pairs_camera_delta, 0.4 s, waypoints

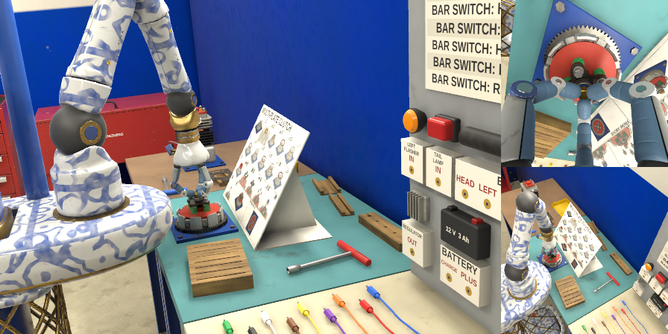R -137 74 1460, 13 95 29, 96 -19 19, 10, tips 0 -14 131, 10 6 131, -12 6 131. Base. Camera 1355, -9 -96 -28

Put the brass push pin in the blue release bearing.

position x=+0 y=+2 z=+0 rotation rx=-0.1 ry=-0.1 rz=+0.1 grip=-2 thumb thumb_x=+0 thumb_y=+0 thumb_z=+0 index index_x=+1 index_y=+1 index_z=+0 middle middle_x=+0 middle_y=+0 middle_z=+0 | base forward=+0 left=+0 turn_left=+0.0
